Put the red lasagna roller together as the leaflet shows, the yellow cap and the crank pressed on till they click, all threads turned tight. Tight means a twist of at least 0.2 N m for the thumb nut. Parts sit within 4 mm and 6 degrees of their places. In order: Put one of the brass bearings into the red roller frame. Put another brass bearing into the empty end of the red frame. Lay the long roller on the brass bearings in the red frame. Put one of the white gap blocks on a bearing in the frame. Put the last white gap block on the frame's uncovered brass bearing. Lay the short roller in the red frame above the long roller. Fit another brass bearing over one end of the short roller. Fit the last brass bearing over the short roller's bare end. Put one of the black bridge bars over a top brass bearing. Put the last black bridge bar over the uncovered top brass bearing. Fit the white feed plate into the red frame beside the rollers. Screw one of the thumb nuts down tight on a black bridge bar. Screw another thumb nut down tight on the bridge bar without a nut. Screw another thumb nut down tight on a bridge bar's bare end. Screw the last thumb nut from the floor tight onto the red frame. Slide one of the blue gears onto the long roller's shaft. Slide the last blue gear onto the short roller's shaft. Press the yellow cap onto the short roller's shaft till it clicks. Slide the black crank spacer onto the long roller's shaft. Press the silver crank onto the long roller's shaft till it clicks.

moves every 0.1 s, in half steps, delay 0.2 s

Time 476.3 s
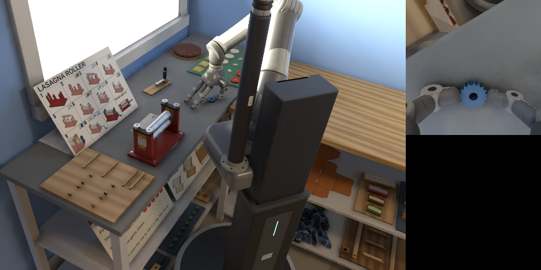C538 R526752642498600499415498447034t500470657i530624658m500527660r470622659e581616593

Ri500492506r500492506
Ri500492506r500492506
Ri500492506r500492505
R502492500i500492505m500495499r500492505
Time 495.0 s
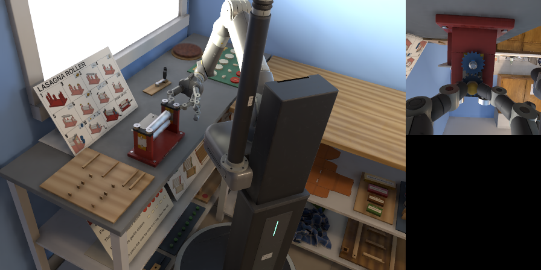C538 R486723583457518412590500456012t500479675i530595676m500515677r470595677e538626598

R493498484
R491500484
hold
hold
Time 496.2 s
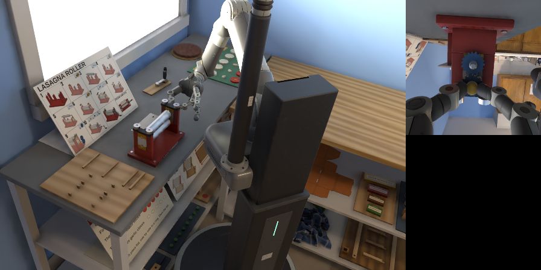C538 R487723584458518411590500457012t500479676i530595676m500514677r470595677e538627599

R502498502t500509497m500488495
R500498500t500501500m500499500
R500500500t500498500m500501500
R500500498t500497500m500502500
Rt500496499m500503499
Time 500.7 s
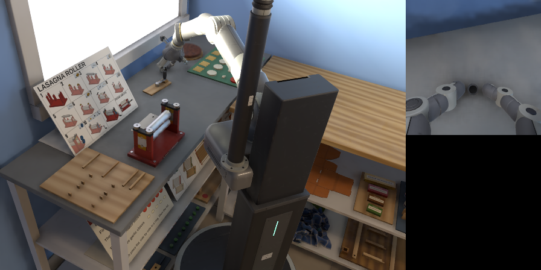C538 R465746708469589534568496573022t500476676i530625657m500522678r470625657e525645603

Rt500504500m500496500
Rt500504500m500495500
Rt500505500m500495500
Rt500504498i500498501m500493497r500499501
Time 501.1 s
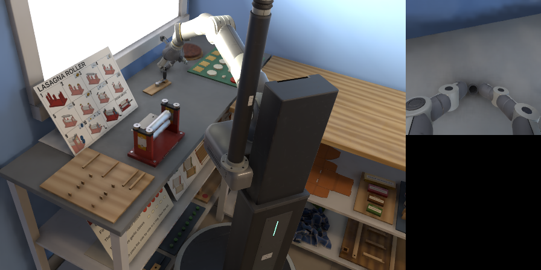C538 R465746708469589534568496573015t500479676i530625657m500518678r470625657e525645603

Rt500509496i500495504m500485493r500495504
Rt500513494i500493506m500479490r500492507
Rt500509496i500492506m500487494r500493506
Rt500505498i500492506m500493497r500492506
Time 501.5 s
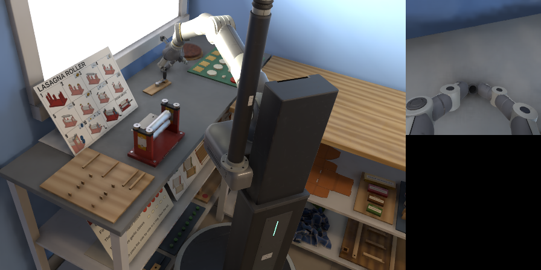C538 R465747708469589534568496573011t500481675i530622659m500515677r470622660e525645603

Ri500492506r500491506
Ri500492505r500492505
Ri500492505r500492505
R500496500i500492505r500492505
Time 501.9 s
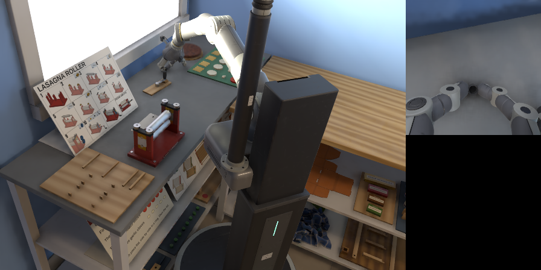C538 R465747708469589534568496573012t500481675i530612667m500516677r470611668e525645603

R500482498i500492505r500492505
R502462492498502502500i500492504r500494503
R508446473483508503500i500493503r500496502
R515438450468516505500
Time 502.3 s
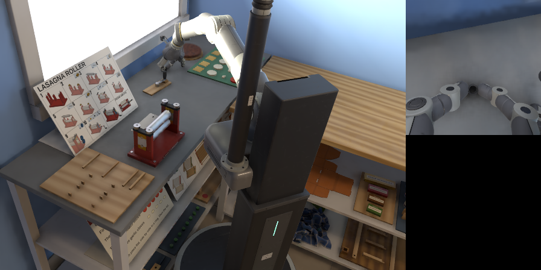C538 R465744708469589534568496573012t500481675i530602673m500516677r470602673e525642602

R519432428457524509500i500497502m500490496r500497501
R523432411448528511500t500507498i500498501m500488496
R529452396443528508500t500508497m500486495r500497501
R531480386442528504500t500510497m500484494r500498501
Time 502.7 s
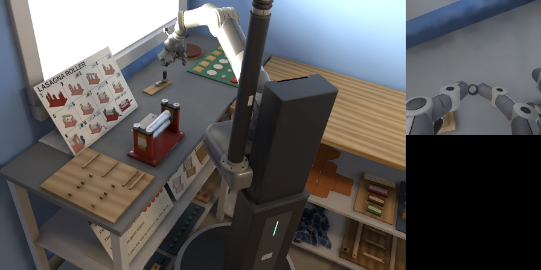C538 R469728692467593512579521557012t500481675i530596676m500516677r470597675e529631598

R530498380443528500500t500511496m500483493
R530502378441526498500t500513495m500481492
R532508380442524492500r500499500e515490497
R532512380444522486500t500513495m500480492
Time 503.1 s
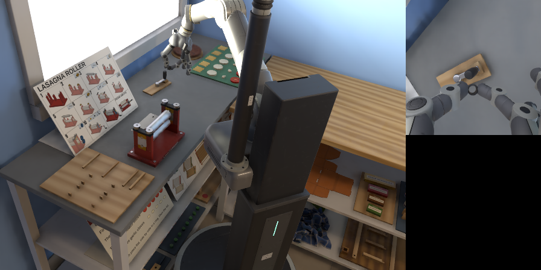C538 R476726665464591480588540526011t500481675i530595676m500515677r470595676e533623594

R530514378442520484500
R530514378443520482500
R532516380443520482500
R530516380444520484500
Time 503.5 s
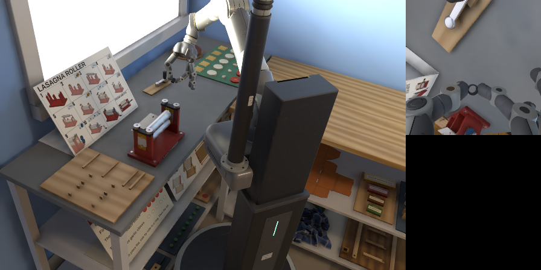C538 R482728641468583454594535497010t500481675i530595676m500515677r470594676e534621593

R530516380444522484500
R530516380445520482500
R526516389448518485500
R519514402456516486500
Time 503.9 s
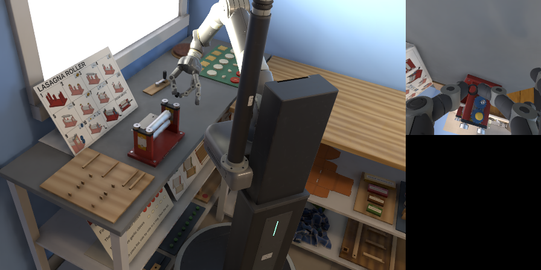C538 R489731614467563430594516470010t500481675i530595676m500515678r470594676e535621594

R506508426473508492500
R492502449
R491500474
R498502491t500509497i500499500m500487495
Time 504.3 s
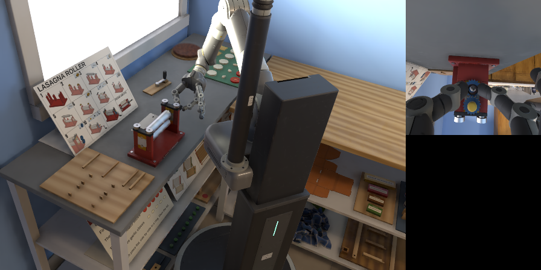C538 R491733594464546419591500459010t500481675i530595676m500515678r470594676e534622594

R502502500500500500500t500506498m500492497r500499501
hold
Rt500506498
R500498498i500501500r500500499
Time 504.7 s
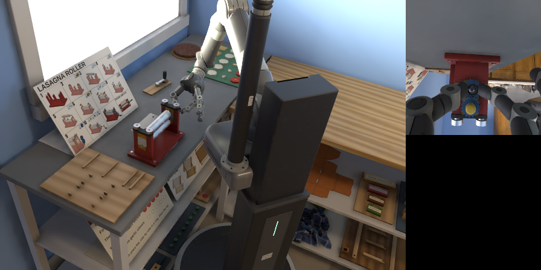C538 R491733593464546419591500459011t500481675i530594676m500516678r470594676e534621593

R499496496498502500500
R498498491
R496500491500500500500
R494500490
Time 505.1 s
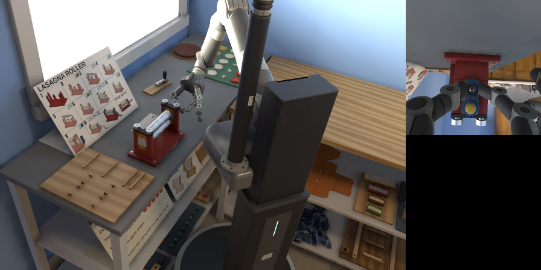C538 R490732592463545419591500459012t500481675i530595676m500516678r470593676e534621593

R494498490
R496498491
R496500491
R496500489
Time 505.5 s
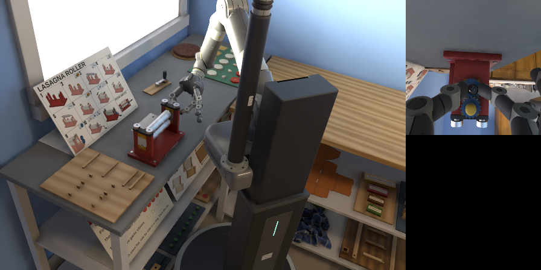C538 R489732590463545419591500459012t500481675i530595676m500516678r470594676e533620592

R496500491
R497500495
hold
hold
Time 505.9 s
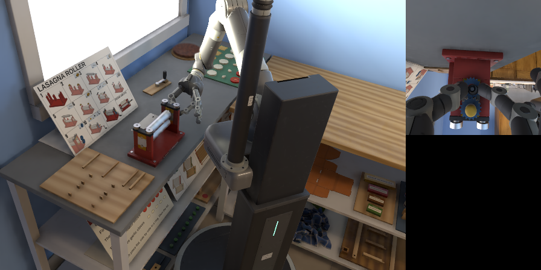C538 R488732588463545419591500459012t500481675i530595676m500516678r470594676e532620591

R498500491
R493500484
R490498481
R491500484
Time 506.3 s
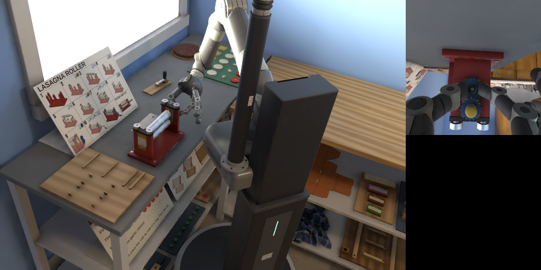C538 R488732587463545419591500459012t500481675i530595676m500516678r470594676e532619591

R496500489
hold
hold
Rt500504499m500493498
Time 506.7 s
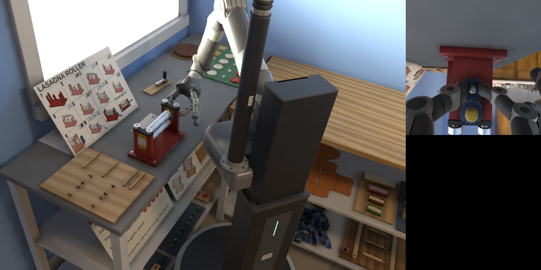C538 R486732584463545419591500459012t500481675i530595676m500516678r470594676e531618590

Rt500501499m500498499
Rt500499500m500501500
Rt500498500m500502500
Rt500497500m500503500
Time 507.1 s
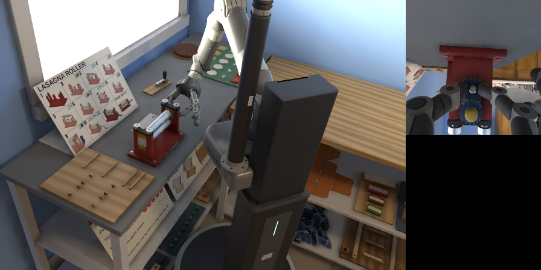C538 R486732584463545419591500459014t500479676i530595676m500517678r470594676e531618590

Rt500496500m500504500
Rt500490500i500514492m500511500r500515493
Rt500492500i500520489r500519490
Ri500520488r500521487
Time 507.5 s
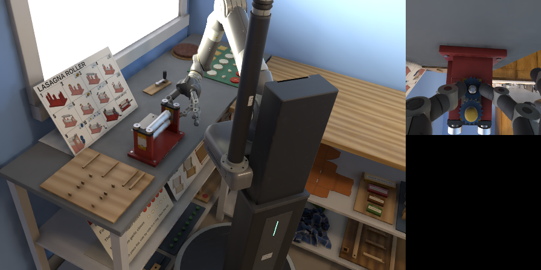C538 R486732584463545419591500459028t500473676i530602673m500524678r470602672e531618590

Ri500516489r500517488
Ri500511492r500512491
Ri500507494
Ri500503497r500503497
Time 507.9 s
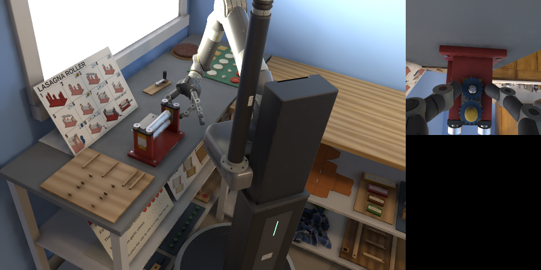C538 R486732584463545419591500459036t500469676i530623659m500529678r470622659e531618590

R500500502i500503498
R501500504i500503497
R510498519i500503497
R516490530503498503500r500501500
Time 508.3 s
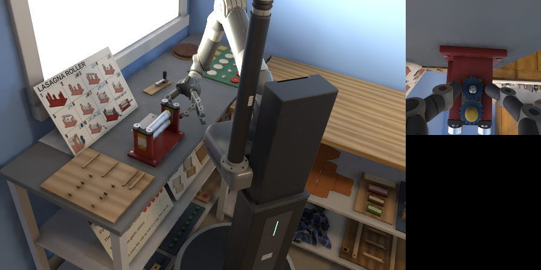C538 R487732585464545419591500459036t500469676i530623658m500529678r470624657e531618590

R513468525519486514500i500501499
R504446517535474526500
R492442527548460535500
R480452547555448540500
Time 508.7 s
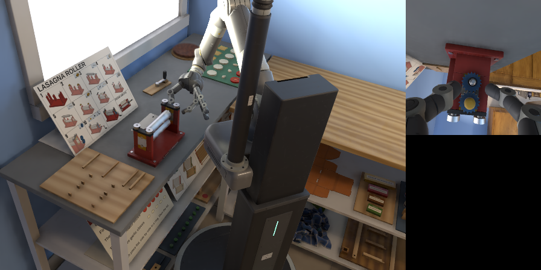C538 R489726590466553422594515470036t500469676i530624657m500529678r470625657e535612586

R468472571557440541500
R463488586556438536500e500498498
R459496594554436534500
R461498594552434534500
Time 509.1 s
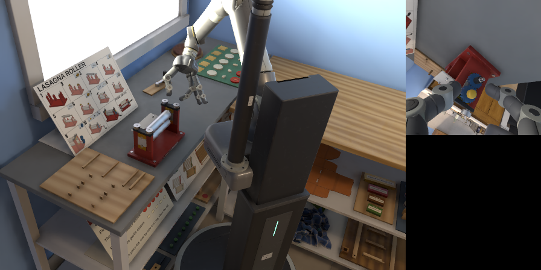C538 R482719607479577440582547532036t500469676i530624657m500529678r470625657e537606580

R459498594547430527500
R459500594545424518500
R460504592544422514500
R462510590545422512500
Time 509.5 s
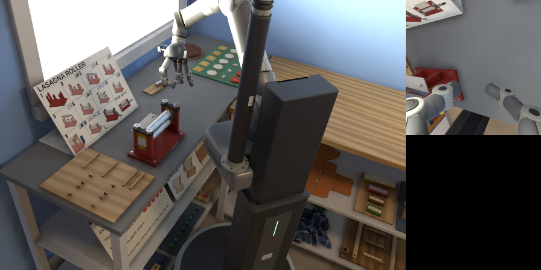C538 R474719626489591459545541579036t500469676i530624657m500529678r470625657e533611583

R463520588540418506500
R463530586535416499500
R462544582532416493500
R467550577531418488500
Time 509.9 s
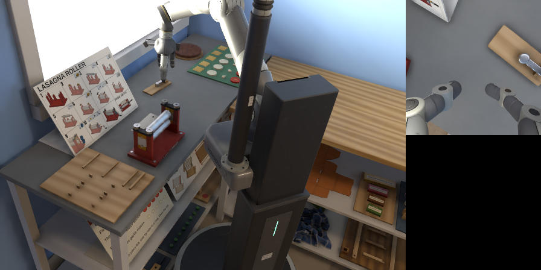C538 R465724649504599488477513596036t500469676i530624657m500529678r470625657e524619587

R472548566527428487500
R479544551522442491500
R489540530515464495500
R497536516509486498500
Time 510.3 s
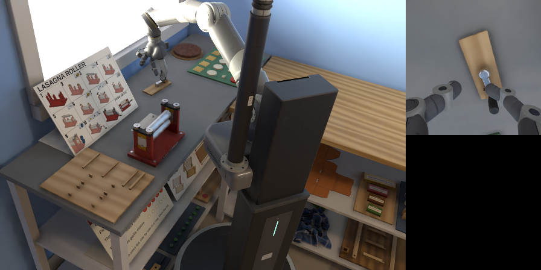C538 R459733663512599510433501574036t500469676i530624657m500529678r470625657e515629589

R499524506502496498500
hold
R500502498
hold
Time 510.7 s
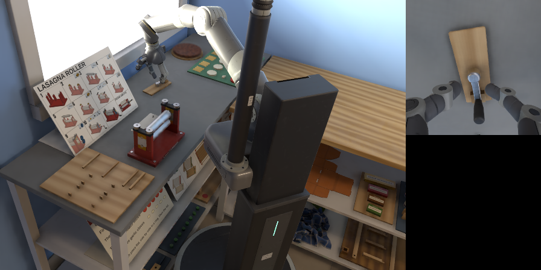C538 R459737664513598512430500571036t500469676i530624657m500529678r470625657e514632590

hold
hold
R498514500500504500500
R496530499500508500500
R496532499500506500500
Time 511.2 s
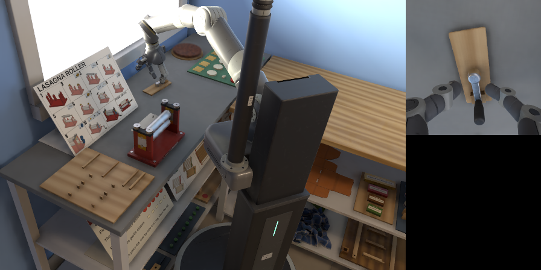C538 R459738664513598512430500572036t500469676i530624657m500529678r470625657e514633590

R498524500
R502512500
hold
hold
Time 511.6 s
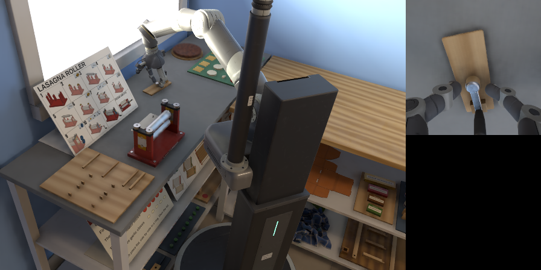C538 R458744664513598512433500574036t500469676i530624657m500529678r470625657e512636591

hold
Rt500505500m500495500
hold
Rt500505500m500495500
Rt500505500m500495500
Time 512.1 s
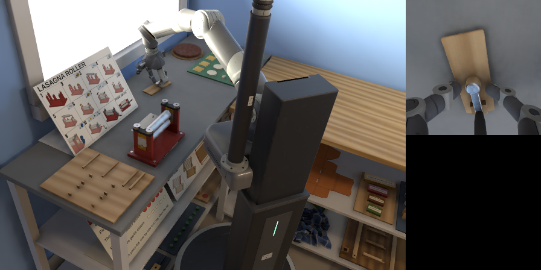C538 R458744664513598512433500574032t500471676i530624657m500527678r470625657e512636591

Rt500505500m500495500
Rt500505500m500495500
Rt500505500m500495500
Rt500504499m500494498
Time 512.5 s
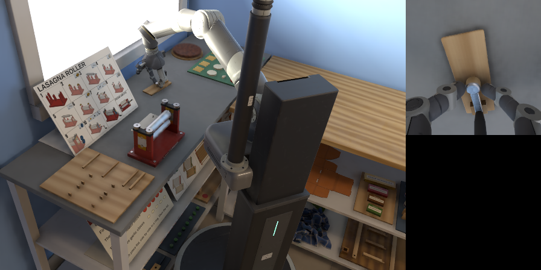C538 R458744664513598512433500574021t500477676i530624657m500521678r470625657e512636591

Rt500512495i500494505m500481492r500497503
Rt500520491i500493506m500469484r500493506
Rt500522489i500492506m500466482r500491508
Rt500522490i500492506m500465482r500492506
Ri500492506r500492506
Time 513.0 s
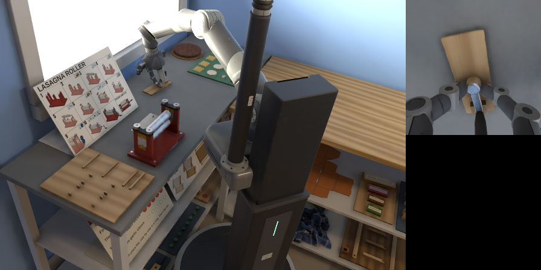C538 R458744664513598512433500574016t500479675i530619661m500519677r470620661e512636591

Ri500492505r500493505
Ri500492505
R500490498i500492505
R501474496i500492505r500501499
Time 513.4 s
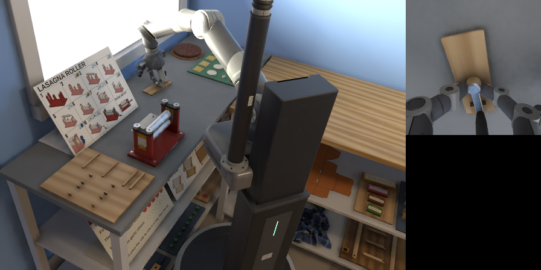C538 R458744664513598512433500574015t500480675i530608669m500519677r470607671e512636591

R510466484493500505500i500492504
R522470462477498513500i500492504
R539472443460498522500
R549472425449498528500
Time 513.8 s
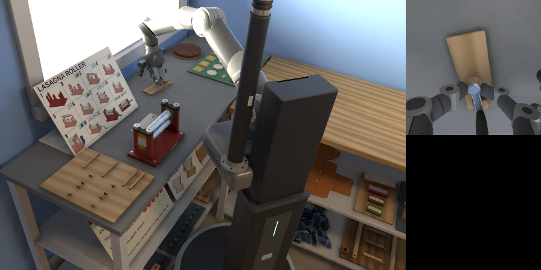C538 R460738659508600504432503574015t500480675i530599674m500519677r470603673e518630591

R553470413444496531500e603480534
R552470409442496533500e603494534
R552472409440498532500e595508533
R552476409440498532500
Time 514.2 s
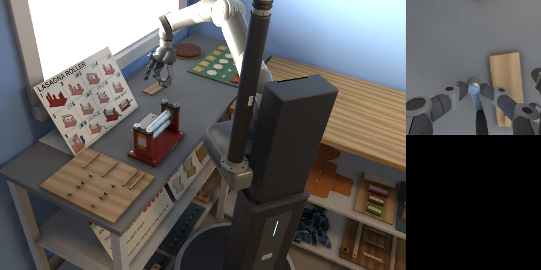C538 R470733643490595471429514569015t500480675i530596676m500519677r470603674e539624597

R552482409440496532500
R553492407442496533500
R553506407441498534500
R550516409441498534500
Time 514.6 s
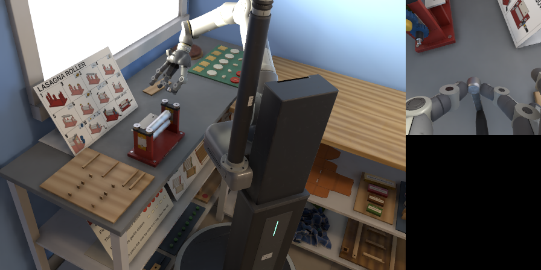C538 R482728619469565431422524557015t500480675i530596676m500519677r470603674e557629604

R543526415444500533500
R533536423451500528500
R518530436465500521500
R501516449
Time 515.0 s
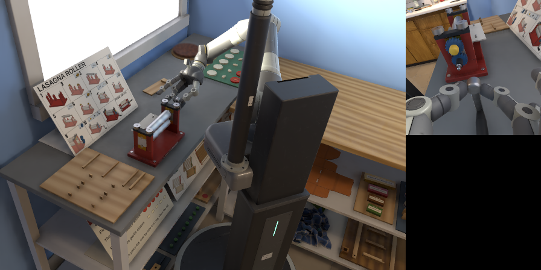C538 R490731602459529414416525548015t500480675i530596676m500519677r470603674e572647611

R493506466
hold
R500500500
hold
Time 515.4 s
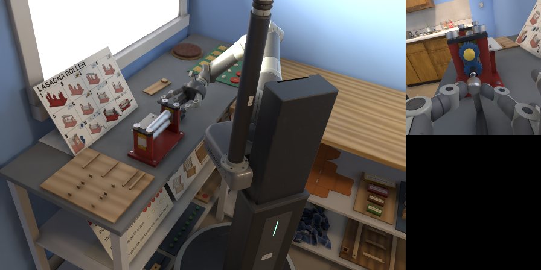C538 R491734592457517411414524546015t500480675i530596676m500519677r470603674e574651612

hold
R499498496
R497496493
R496496491
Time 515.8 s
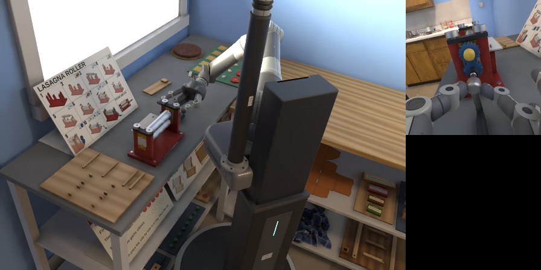C538 R491734592457517411414524546015t500480675i530596676m500519677r470603674e574650612

R496500491
R496500491
R496500491500502500500
hold
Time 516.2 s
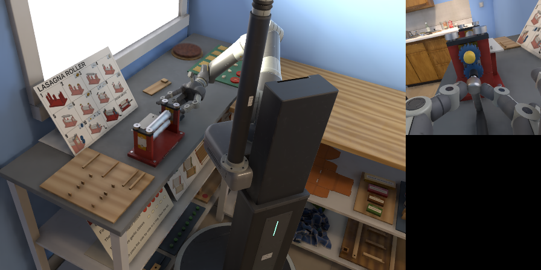C538 R490734591457517411414524546015t500480675i530596676m500519677r470603674e573650612

hold
hold
R498498498
R497498493
R498500491
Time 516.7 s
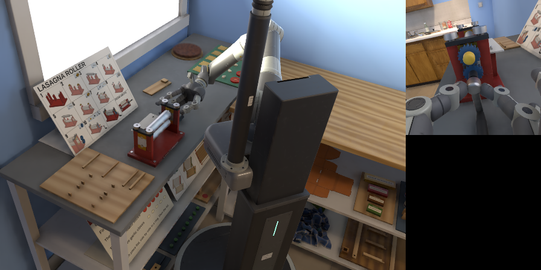C538 R489734590457517412415524546015t500480675i530596676m500519677r470603674e574649612

R496500491
R496498491
R494498489
R493498486
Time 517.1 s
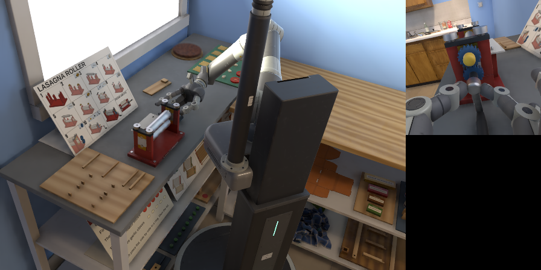C538 R489734588457517412415524546015t500480675i530596676m500519677r470603674e573649612

R493498486
R491498486
hold
hold
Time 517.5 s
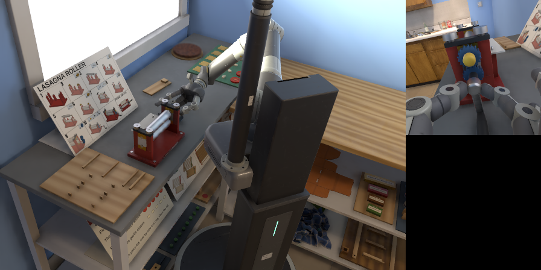C538 R489734588456517412415524547015t500480674i530596676m500519677r470603674e573648611

R497498493
R500498500
R501498504
R505498507
R506498510
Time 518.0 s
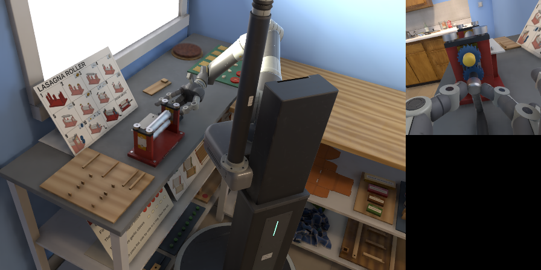C538 R489734589457517411415524546015t500480675i530596676m500519677r470603674e573649612

R504500509
R505500507
hold
hold
